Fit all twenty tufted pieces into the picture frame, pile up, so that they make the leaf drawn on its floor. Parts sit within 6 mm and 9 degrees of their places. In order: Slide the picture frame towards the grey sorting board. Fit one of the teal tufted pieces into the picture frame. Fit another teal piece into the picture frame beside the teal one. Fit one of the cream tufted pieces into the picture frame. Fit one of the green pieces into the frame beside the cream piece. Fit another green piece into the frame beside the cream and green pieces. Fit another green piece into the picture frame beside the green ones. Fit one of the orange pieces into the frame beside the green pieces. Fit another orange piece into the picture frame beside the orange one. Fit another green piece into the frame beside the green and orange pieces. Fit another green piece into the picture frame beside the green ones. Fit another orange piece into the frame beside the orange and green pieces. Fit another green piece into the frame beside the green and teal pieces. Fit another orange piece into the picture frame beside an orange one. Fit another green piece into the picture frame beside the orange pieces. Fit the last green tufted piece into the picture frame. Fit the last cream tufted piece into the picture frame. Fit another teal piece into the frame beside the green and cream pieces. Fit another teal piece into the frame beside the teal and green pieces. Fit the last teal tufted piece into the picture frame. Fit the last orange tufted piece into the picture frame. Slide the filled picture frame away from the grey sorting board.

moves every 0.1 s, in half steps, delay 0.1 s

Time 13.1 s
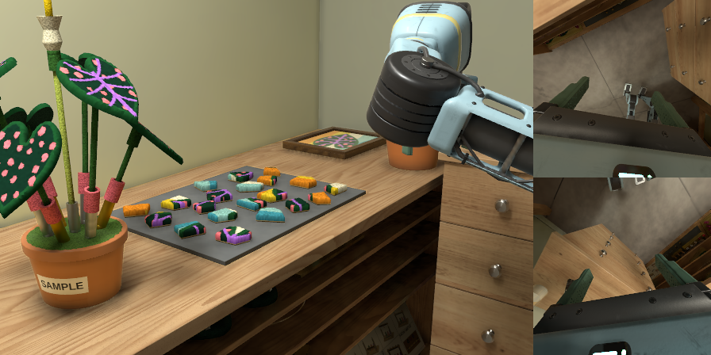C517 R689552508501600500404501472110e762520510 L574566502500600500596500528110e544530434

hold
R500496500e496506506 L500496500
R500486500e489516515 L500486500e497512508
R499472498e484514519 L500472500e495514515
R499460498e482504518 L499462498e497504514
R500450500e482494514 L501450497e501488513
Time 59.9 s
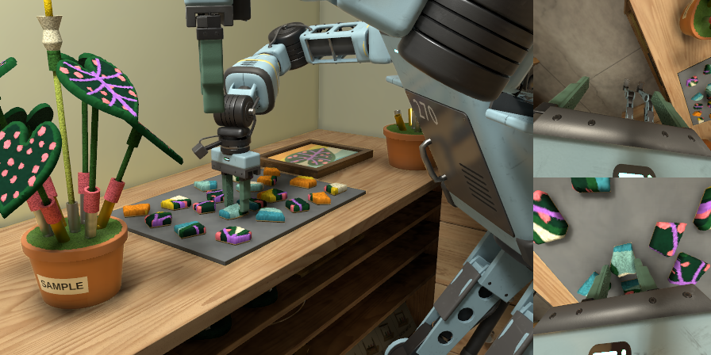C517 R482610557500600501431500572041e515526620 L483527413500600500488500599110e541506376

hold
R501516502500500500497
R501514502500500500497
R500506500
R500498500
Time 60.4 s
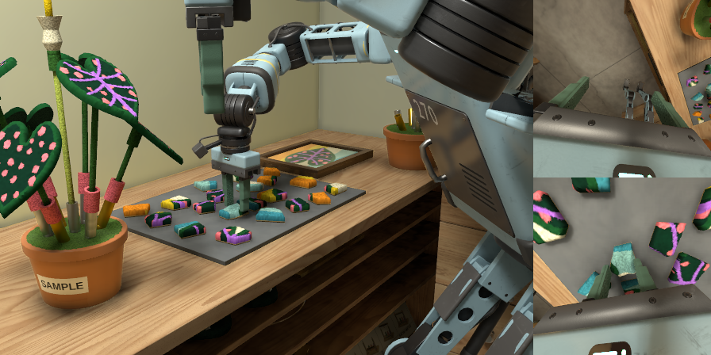C517 R482610557500600501431499572041e515526620 L483528413500600500488500599110e541506376

R500486500
R501474502
R501472502
R500484500
hold
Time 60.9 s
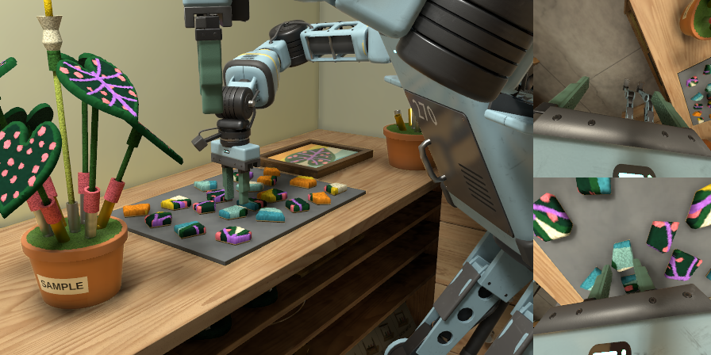C517 R482606557500600501431500573038e516525621 L482527413500600500488500599110e541506376

hold
R500498500 L500500500
R500494500
hold
hold
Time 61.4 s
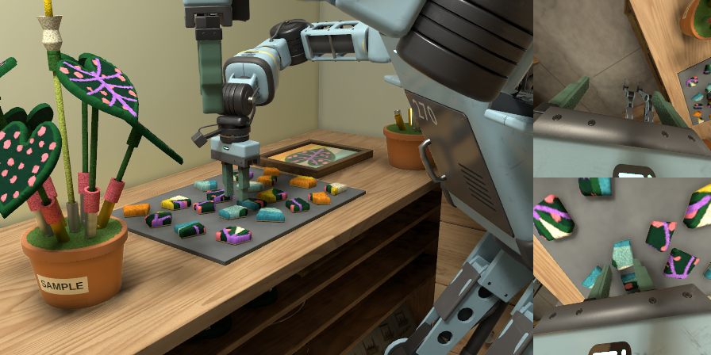C517 R482604557500600501431500572038e516524621 L483527413500600500488500599110e541506376

hold
R500496500500500500530
R500494500
R500494500
hold
hold
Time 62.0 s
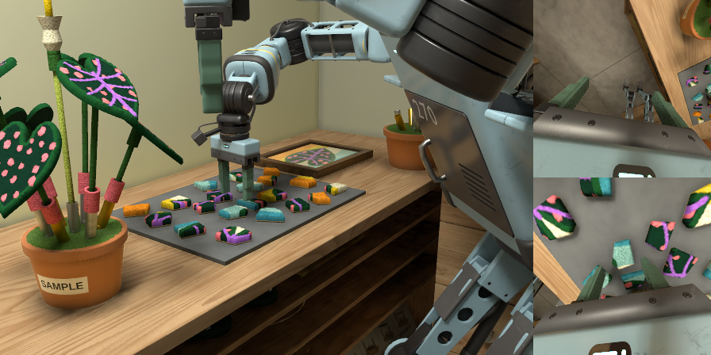C517 R482603557500600501431500572068e516524622 L483527413500600500488500599110e541506376

hold
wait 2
R498502501500512500491
R499502503500526500500
R497504503500536500500
R498504505498542501500
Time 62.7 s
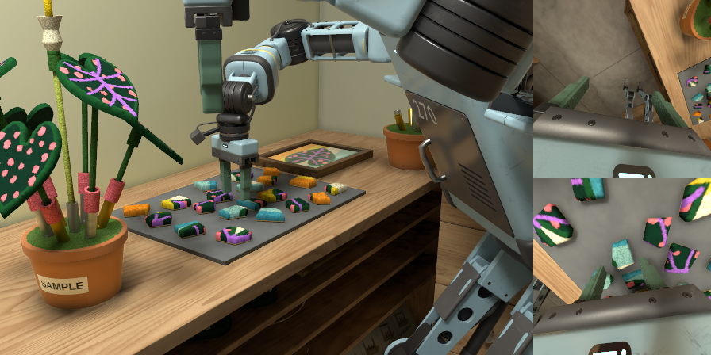C517 R482603558500600501441500581059e516524622 L483527413500600500488500599110e541506376

R499504503498536501500
R499502503500526500500
R498502501500514500500
hold
R500500500
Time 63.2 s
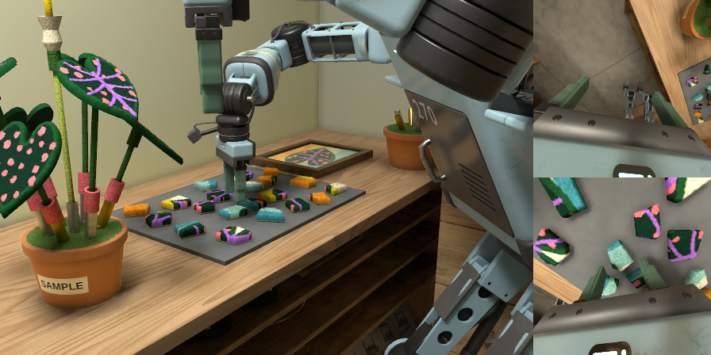C517 R481604558500600500462500593059e517525622 L483527413500600500488500599110e541506376

hold
R502502499
R502514499
R503526501501500497500
R501530502
R500530500e496508495
R502524499e496504495
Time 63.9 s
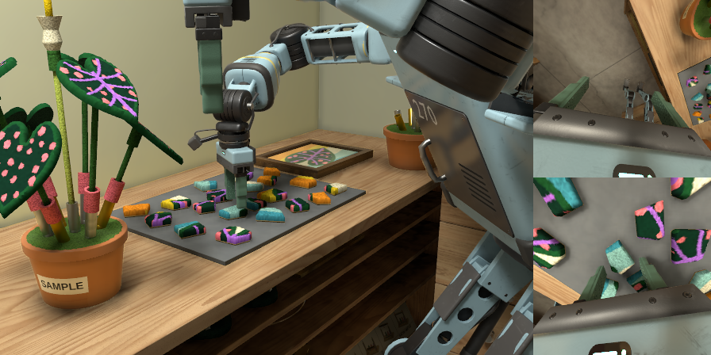C517 R482608558501600500462500593059e516527621 L483527413500600500488500599110e541506376

R500514500
R500506500
hold
hold
R498500501500500500480
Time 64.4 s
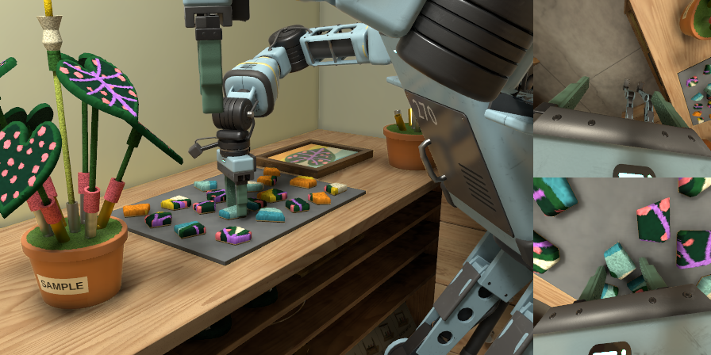C517 R482612558501600501462500592059e516528621 L483527413500600500488500599110e541506376

hold
hold
hold
hold
hold
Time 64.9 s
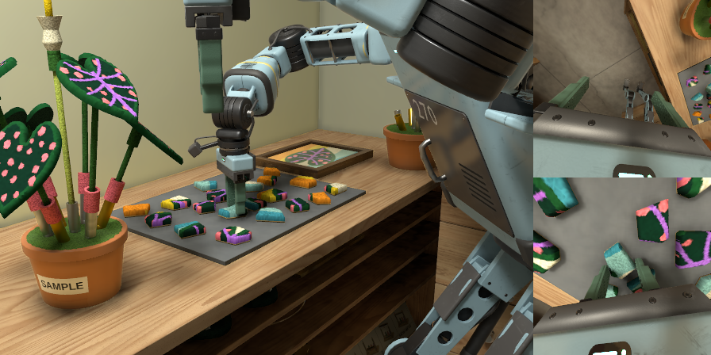C517 R482611558501600501462500592045e516528621 L483527413500600500488500599110e541506376

R502512499
hold
R502514499
R502506499
R502498499
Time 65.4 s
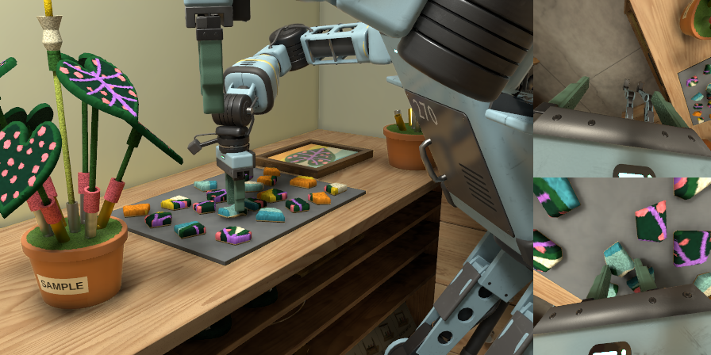C517 R481610558501600501462500592041e516527621 L483527413500600500488500599110e541506376

R502486499
R501474497
R500472500
R500478500
R500488500
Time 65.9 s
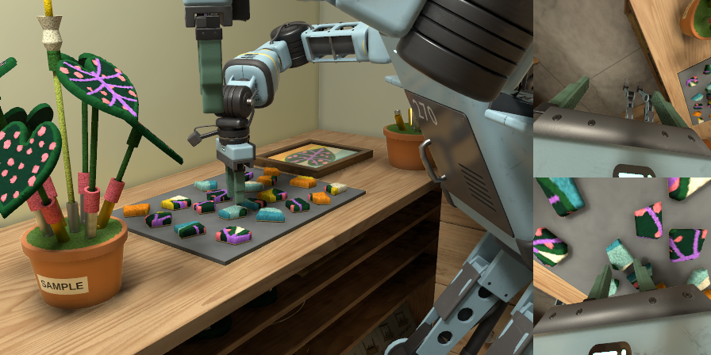C517 R482605558501600501462500592039e516526622 L483527413500600500488500599110e541506376

hold
hold
R500496500501500502530
R500494500
R500494500
hold
